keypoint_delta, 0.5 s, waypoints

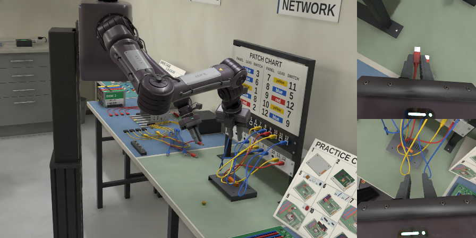R 226 521 1410, 21 91 37, 87 0 -49, 23. L 126 729 1890, 44 82 -37, -65 1 -76, 13. Base. Camera 805, 1 31 95, 100 -4 0

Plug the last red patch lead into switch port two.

R500500499 L490420385559494575521494565 B500500500
